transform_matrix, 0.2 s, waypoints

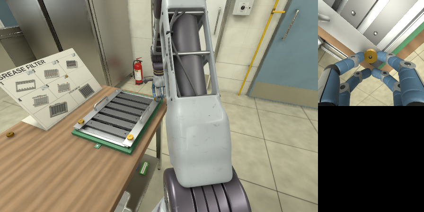R 740 -383 57, 0 0 -100, 90 -44 0, 20, tips 18 -19 146, 18 17 147, -18 7 143, -18 -7 143. Base. Camera 277 126 535, 53 -58 -62, -74 -67 0
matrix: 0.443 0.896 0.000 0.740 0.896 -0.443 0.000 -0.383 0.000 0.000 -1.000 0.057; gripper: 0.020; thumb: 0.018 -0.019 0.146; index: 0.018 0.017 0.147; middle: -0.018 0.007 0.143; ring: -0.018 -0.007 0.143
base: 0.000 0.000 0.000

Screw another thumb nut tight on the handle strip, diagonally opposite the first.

matrix: 0.848 0.530 -0.001 0.732 0.530 -0.848 0.005 -0.376 0.001 -0.005 -1.000 0.057; gripper: 0.006; thumb: 0.018 -0.011 0.144; index: 0.018 0.006 0.142; middle: -0.018 0.008 0.143; ring: -0.018 -0.008 0.143
